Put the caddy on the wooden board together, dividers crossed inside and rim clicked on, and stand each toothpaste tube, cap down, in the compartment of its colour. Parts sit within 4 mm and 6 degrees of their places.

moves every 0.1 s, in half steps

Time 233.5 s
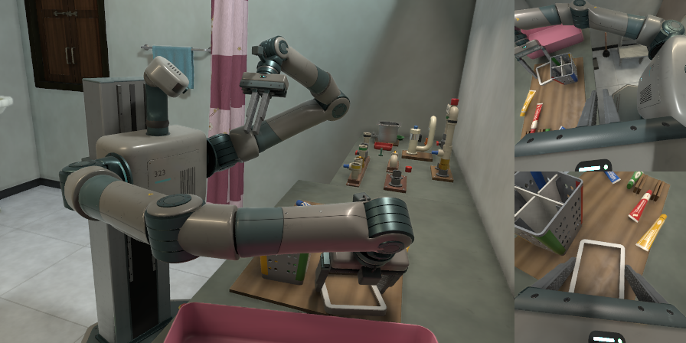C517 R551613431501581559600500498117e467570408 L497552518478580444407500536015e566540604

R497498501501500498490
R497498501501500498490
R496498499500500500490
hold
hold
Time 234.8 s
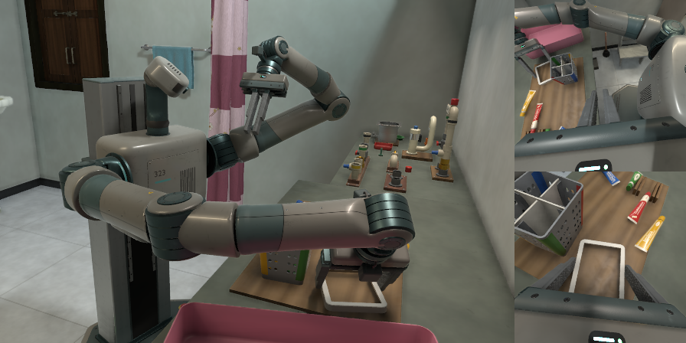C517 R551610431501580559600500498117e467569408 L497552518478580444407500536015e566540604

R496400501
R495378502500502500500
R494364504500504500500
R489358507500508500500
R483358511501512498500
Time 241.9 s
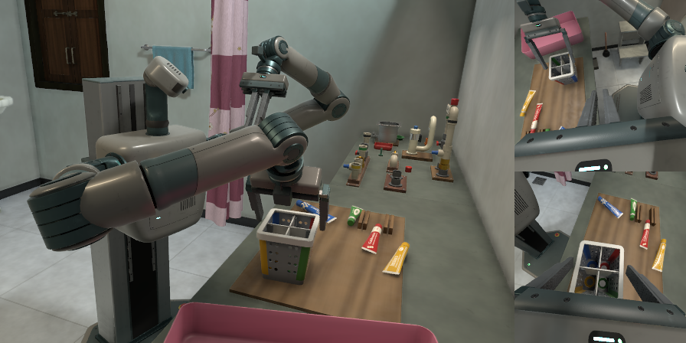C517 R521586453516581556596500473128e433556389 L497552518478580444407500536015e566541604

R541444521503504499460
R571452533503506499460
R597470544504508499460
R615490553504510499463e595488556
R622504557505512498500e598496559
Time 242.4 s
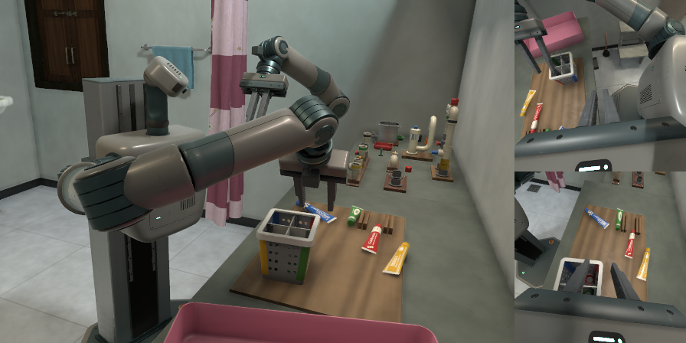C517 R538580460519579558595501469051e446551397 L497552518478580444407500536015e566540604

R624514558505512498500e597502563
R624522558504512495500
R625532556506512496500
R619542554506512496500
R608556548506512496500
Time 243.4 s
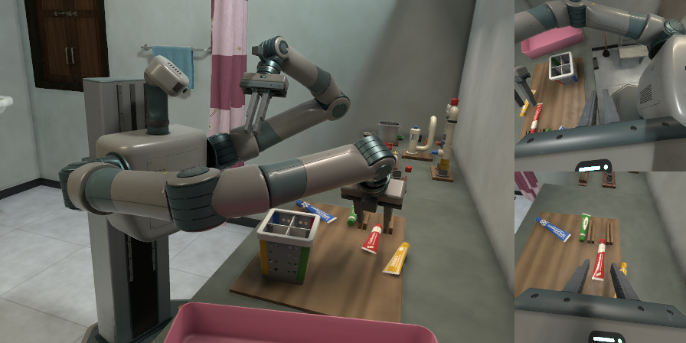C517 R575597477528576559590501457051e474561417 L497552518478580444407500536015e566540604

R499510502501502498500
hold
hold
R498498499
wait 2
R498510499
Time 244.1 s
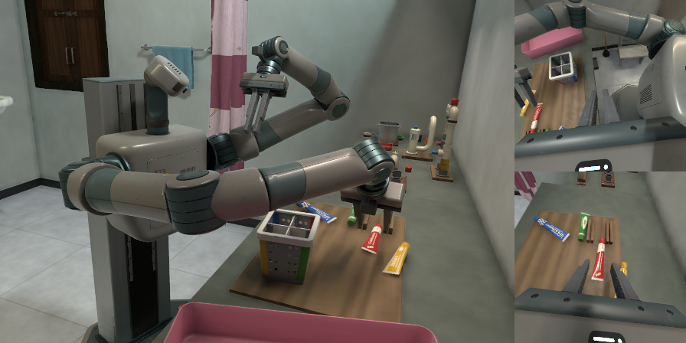C517 R575598477529575559590500456051e474562417 L497552518478580444407500536015e566540604

R498526499
R496548499
R497562497498500499500
R496562499
R498554499
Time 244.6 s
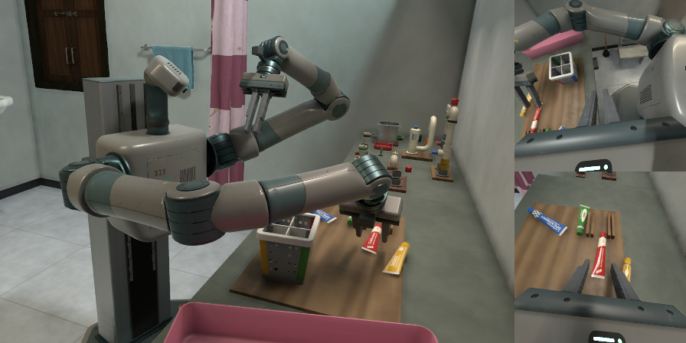C517 R575607477529576559590500456051e474567415 L497552518478580444407500536015e566540604

R498540499
R498530499
hold
hold
hold
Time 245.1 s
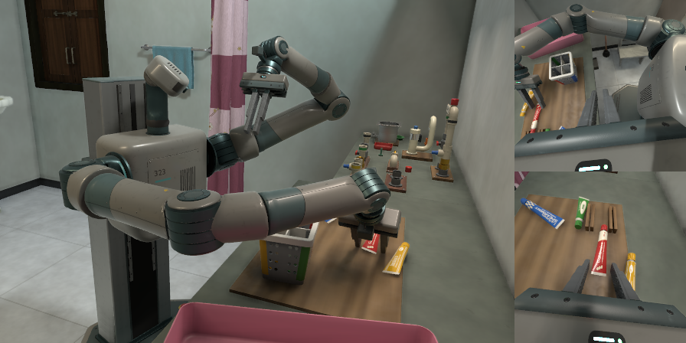C517 R575613477529576559590500456051e474570414 L497552518478580444407500536015e566540604

R496498501500500500480
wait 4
R498498499500500500496
hold
hold
R497498501
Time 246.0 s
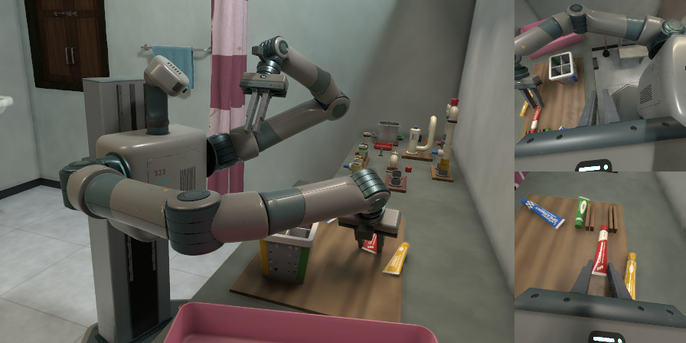C517 R575613477529576559590500456034e474570414 L497552518478580444407500536015e566540604

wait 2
R496486499498498499500e501488504
R494472498496496499500
R491452497489490494500
R483440494482484490500
R475434491476478485500
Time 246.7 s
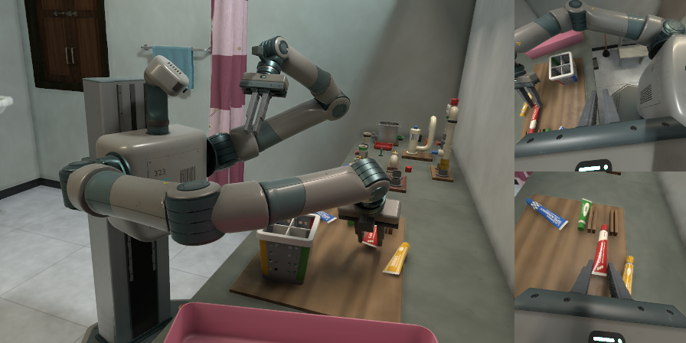C517 R574608476528578556592496460034e474565415 L497552518478580444407500536015e566540604

R470436488470474483500
R467440484468470483500
R464444483466468482500
R464444483465468479500
R462444482465468479500
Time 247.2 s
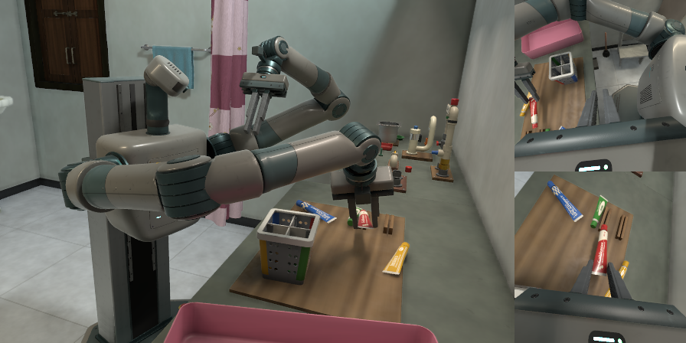C517 R568596473528585544596477483034e470553415 L497552518478580444407500536015e566540604

R462444482465468479500
R462444482464468481500
R461444484466468482500
R461444484466468482500
R462444482464468481500e465448498
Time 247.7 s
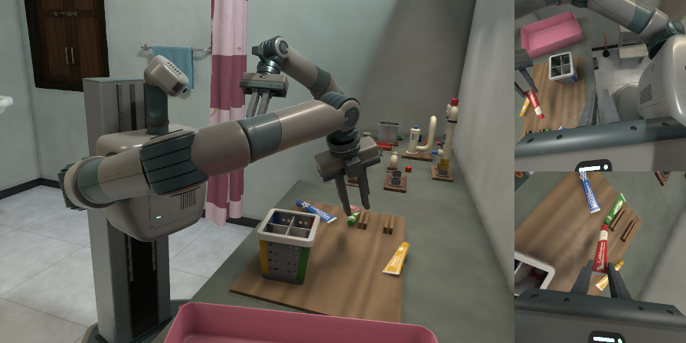C517 R561585470532590529592463511034e464543414 L497552518478580444407500536015e566540604

R462444482464468481500e463448498
R462444482464468481500
R462444482466468482500
R462444482467468480500
R460444482467468480500
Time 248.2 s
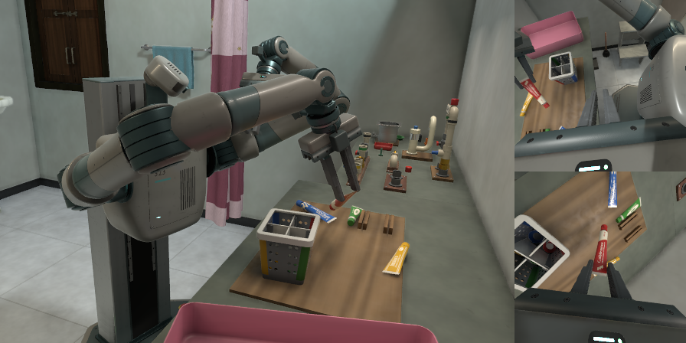C517 R554574466540591514581458541034e456533413 L497552518478580444407500536015e566540604

R460444482465470479500
R460444482464470481500
R459446484464468481500
R459444484464468481500
R459446484464468481500
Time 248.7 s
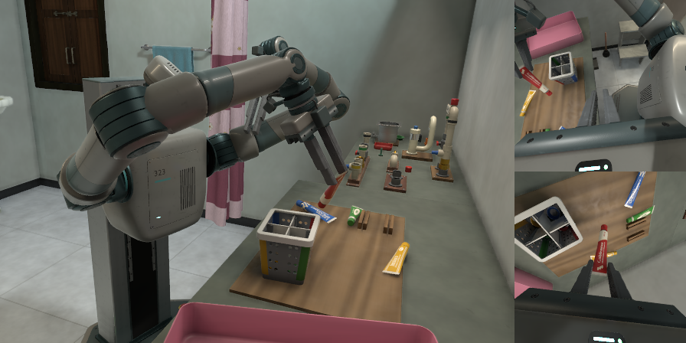C517 R546564463551586502563461567034e447526411 L497552518478580444407500536015e566540604

R457444483467468480500
R457446483467468480500e445478483
R457446483467468480500
R455448484464470481500
R453452484464470481500
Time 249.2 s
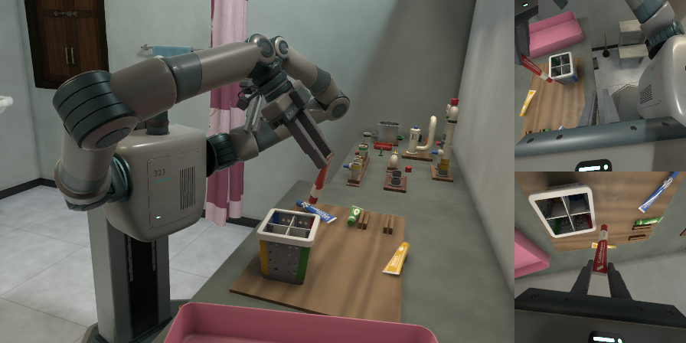C517 R538553460563578495541473587034e436521407 L497552518478580444407500536015e566540604

R450458485464468481500
R449468482465468479500
R452488485467468480500
R458506487468470483500
R471524492473476486500
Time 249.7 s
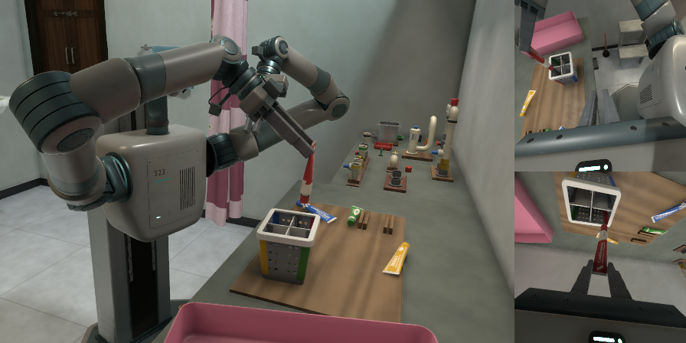C517 R529548456574567492518492598034e423523401 L497552518478580444407500536015e566540604

R482532496481482489500
R491528497487490494500
R496518499
hold
hold
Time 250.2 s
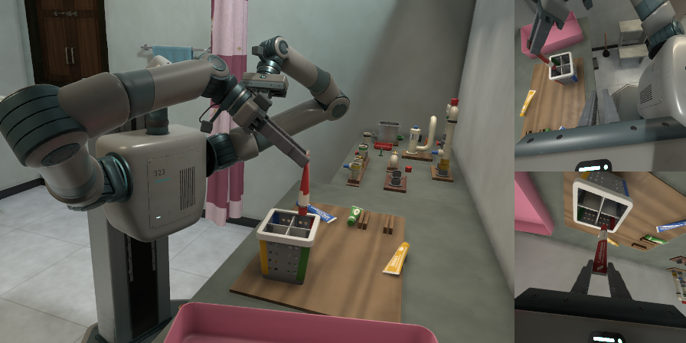C517 R527553456578562492509500600034e421527398 L497552518478580444407500536015e566540604

hold
R496506501503500499500
R496516501
R496536501505498498500
R497558501e501530484
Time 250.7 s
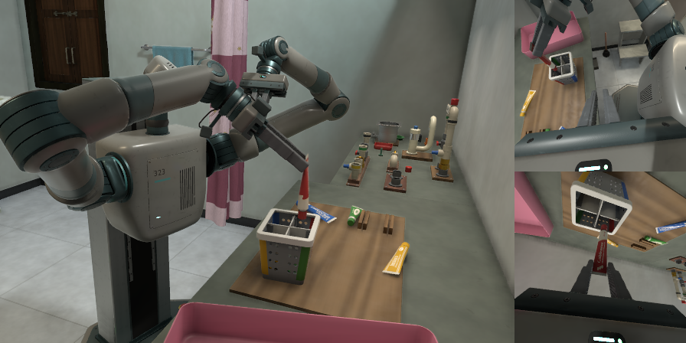C517 R527557456578562494509499600034e420528397 L497552518478580444407500536015e566540604

R497576501
R497586501
R497588501
R497586501
R497576501
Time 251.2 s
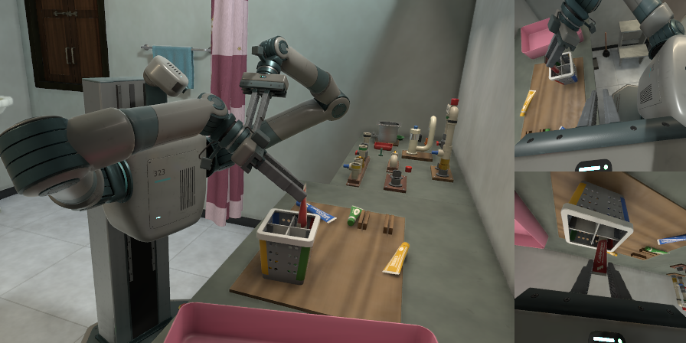C517 R527574456579561494509498600034e422537393 L497552518478580444407500536015e566540604

R497560501
R497546501
R497536501
R497528501e505512498
R497520501
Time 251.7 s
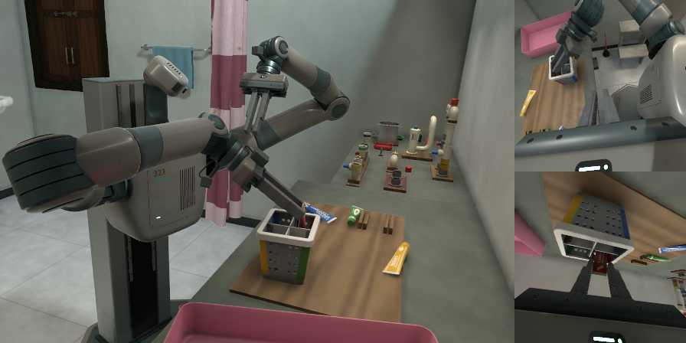C517 R527583456579562494509498600034e425542391 L497552518478580444407500536015e566540604

hold
R497504501
hold
hold
R498500499500500500510
R498500499502500501508
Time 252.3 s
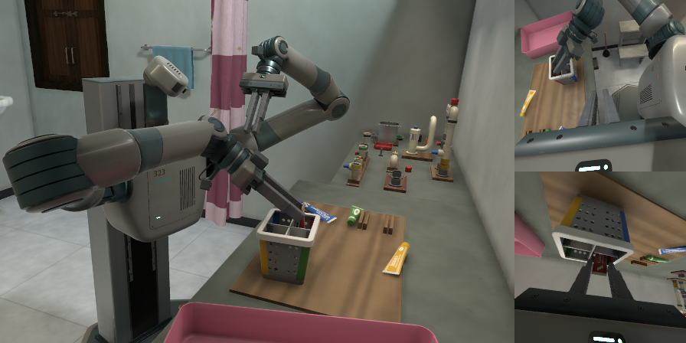C517 R527584456579561494509498600044e425542391 L497552518478580444407500536015e566540604

hold
hold
hold
hold
hold
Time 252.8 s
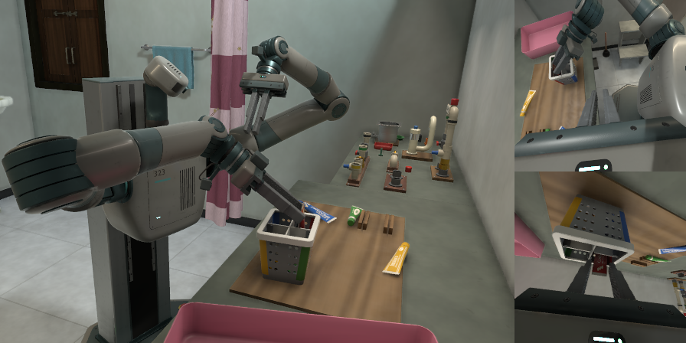C517 R527584456579562495509497600042e425543391 L497552518478580444407500536015e566540604

hold
hold
hold
hold
R497484501 L509504503
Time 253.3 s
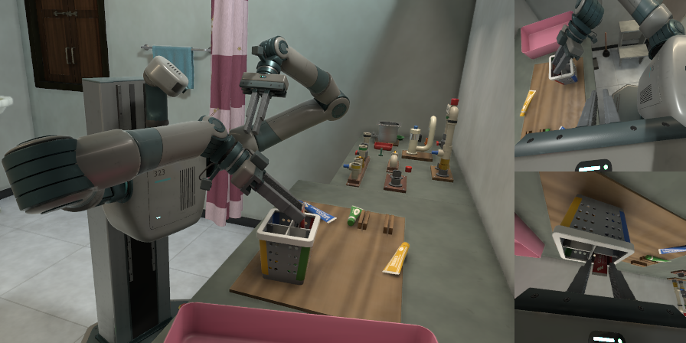C517 R527584456579562495509497600042e425543391 L497552518478580444407500536015e566540604

R496466501 L527512507500500500536
R492436497 L557524513
R486414493 L584536521
R470398483502502501500 L606544524
R450400472504506501500 L617552528501500498500
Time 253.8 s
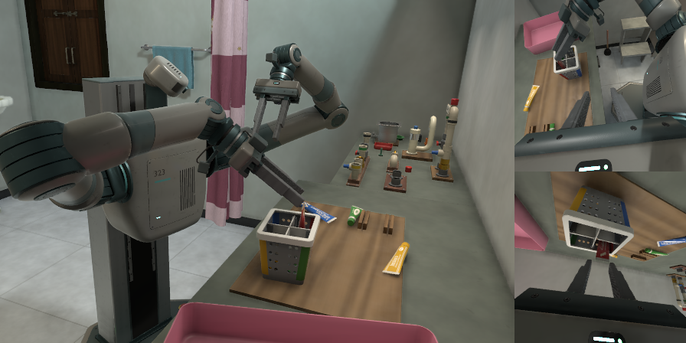C517 R525572455578562495509497600042e420537392 L509557521477579444407499536051e568551612

R429418461511512506500 L624554528
R412440448518516508500e404488490 L623556530
R400462440525522513500e396500487 L626556529
R393474437531526515500e393510486 L624558528e476558570
R389482436533528516500e395518487 L624560528
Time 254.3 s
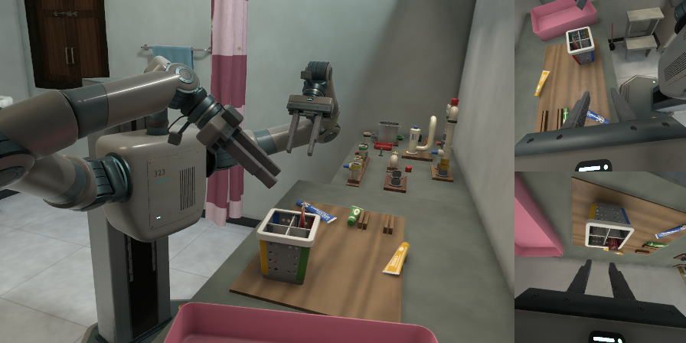C517 R509560445574567494521486597042e401534390 L534568526477580444407499537051e565568628

R389486436534530518500e398524488 L624560528
R387488435534530518500e401528491 L626560529
R389486436534530518500e405530494 L626560529
R389486436532530517500e408532498 L624562528
R387486435532530517500e413532501 L619566529
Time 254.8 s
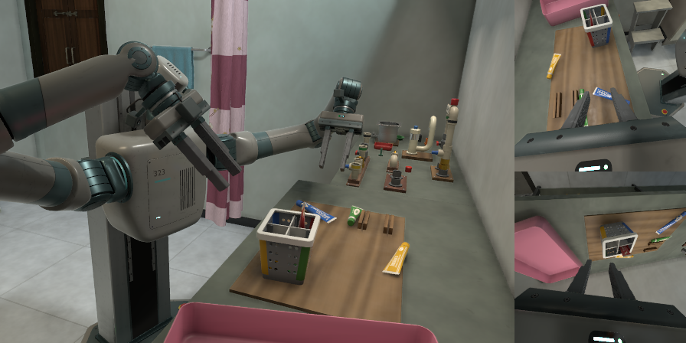C517 R487557431564576497543468585042e380540388 L560581532477580444407499537051e560576638

R387486435532530517500e416534503 L614570527
R388484438534530518500e422534505 L604572523
R388486438534530518500e428534507 L583568518
R390486439534530518500e433532509 L557558513
R394486440532530517500 L531538509
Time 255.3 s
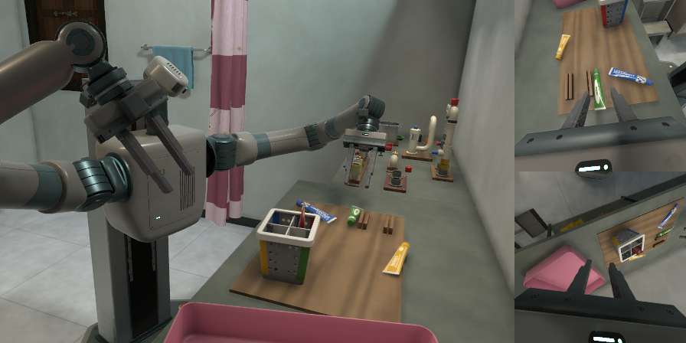C517 R465555418555584503563456564042e364547389 L579595536477580444407499537051e558580640

R400486446529528514500 L513520505
R420488457523522512500 L504506501501500498500
R441492469516516510500 L500502500
R466496482
R484498492
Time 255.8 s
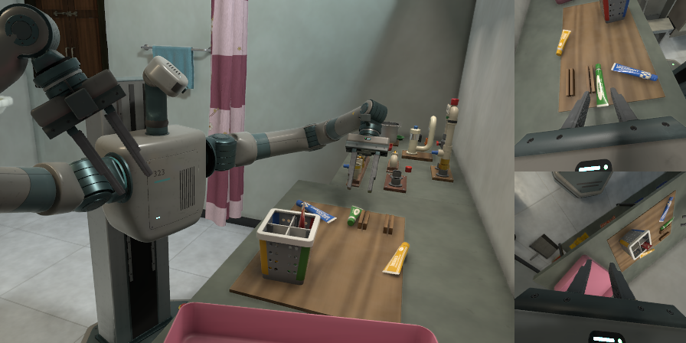C517 R450553410549587509575453547042e356552391 L581598537478580444407500536051e558581641

hold
hold
hold
L498512499
L498528499
L498550499501502498500
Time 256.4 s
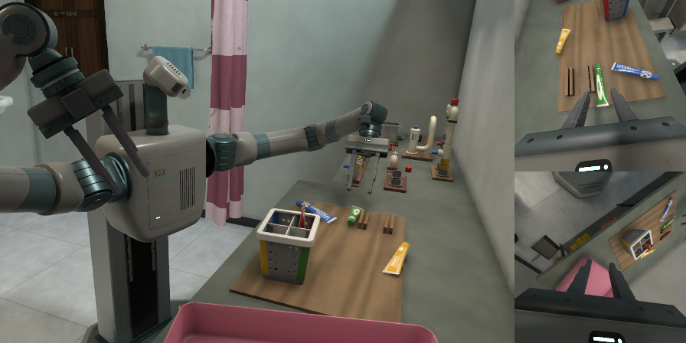C517 R449553410548587509575453547042e356552391 L581600537478580444407500537051e558581641

L498562499
L497564501
L497556501
L497542501500500500500
L497528501
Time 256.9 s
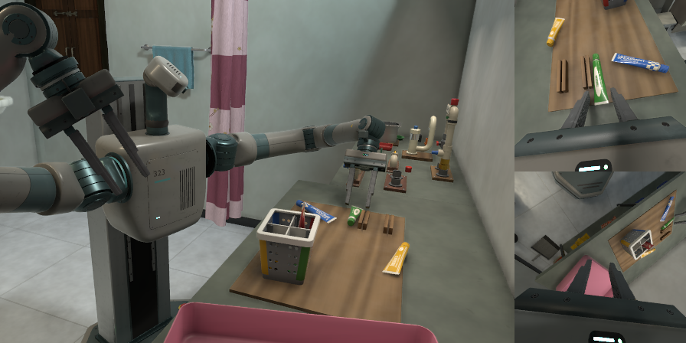C517 R449553410548587509575453547042e356552391 L581611537478580445407501537051e556583644

L497516501
hold
hold
L500500500500500500481
L500498500
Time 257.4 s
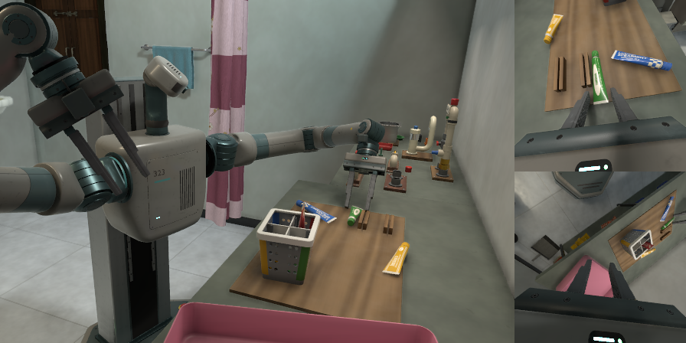C517 R449553410548587509575453547042e356552391 L581613537478580445407500537039e555583645

hold
hold
hold
L497498501500500500496
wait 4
L499498502
hold
hold
L500484500501502498500
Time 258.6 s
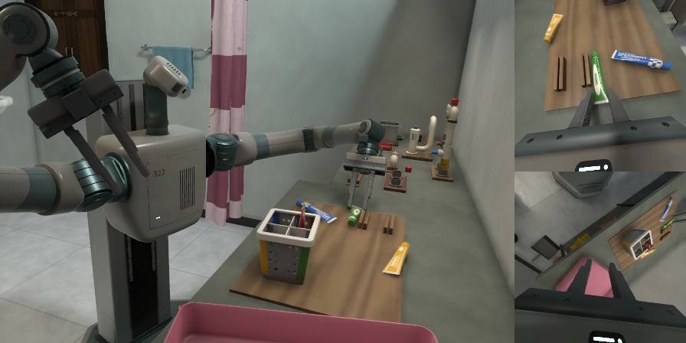C517 R449553410548587509575453547042e356552391 L581613537478580445407500537035e555583645

L499466497501504496500
L493438491504508489500
L487418483507514481500
L478406471510520472500
L471404460514526467500e549464420
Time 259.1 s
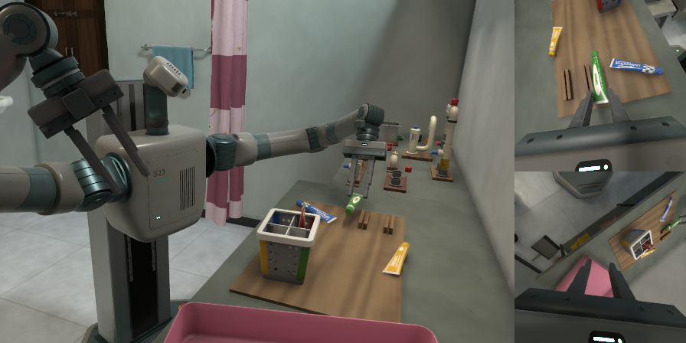C517 R449553410548587509575453547042e356552391 L579600534483585450411509545035e560582639

L465408448515528463500e554458406
L459412441516530461500
L457416436514530460500
L453420433514528460500
L453422429513528462500
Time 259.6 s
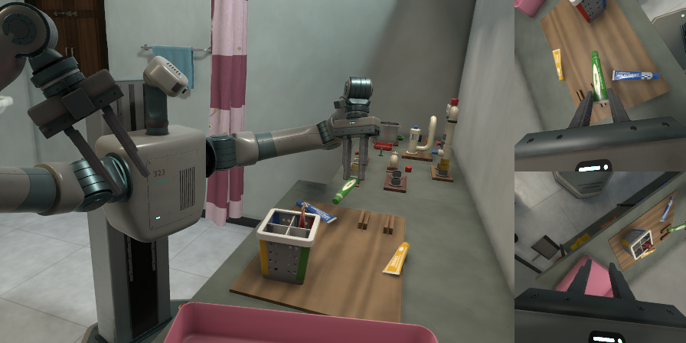C517 R449553410548587509575453547042e356552391 L571583521498592462427525564035e570572618

R497498501 L452424426513528462500e522410389
L452428426515530463500e505388406
L450430425514530460500e489370416
L450430425514530460500e480370419
L448432423514530460500e470372416
